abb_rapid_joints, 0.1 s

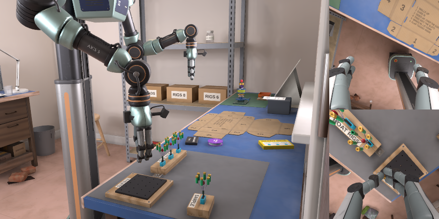R joints -34 56 94 54 -58 68, 259 -514 78, 0 0 -100, 43 -90 0, 0, tips 0 -9 146, 12 7 146, -12 9 147. L joints 3 18 109 19 -111 96, 420 312 209, 0 0 -100, 0 -100 0, 126, tips 0 75 145, 12 -74 147, -12 -74 147. Torso joints 830. Base. Camera 383 -1301 389, -7 97 -22, 100 6 -3
T_ROB_R: MoveAbsJ [-33.7,56.4,93.6,54.3,-58.0,68.3], vmax, fine, tool0;
T_ROB_R: g_MoveTo 0.0;
T_ROB_R: Set_thumb [0.0,-8.8,145.7];
T_ROB_R: Set_index [11.5,6.5,145.9];
T_ROB_R: Set_middle [-11.5,8.8,147.0];
T_ROB_L: MoveAbsJ [3.0,18.0,109.5,19.4,-111.5,96.4], vmax, fine, tool0;
T_ROB_L: g_MoveTo 126.1;
T_ROB_L: Set_thumb [0.0,75.1,145.4];
T_ROB_L: Set_index [11.5,-74.1,146.5];
T_ROB_L: Set_middle [-11.5,-74.1,146.5];
Set_torso [830.3];
Set_base [0.0,0.0,0.0];

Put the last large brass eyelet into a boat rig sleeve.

T_ROB_R: MoveAbsJ [-33.2,59.9,101.4,54.5,-63.0,81.9], vmax, fine, tool0;
T_ROB_R: Set_thumb [0.0,-7.2,145.0];
T_ROB_R: Set_index [11.5,6.5,146.7];
T_ROB_R: Set_middle [-11.5,5.8,146.0];
T_ROB_L: MoveAbsJ [3.0,18.0,109.4,19.4,-111.5,96.3], vmax, fine, tool0;
Set_base [0.0,0.1,0.0];
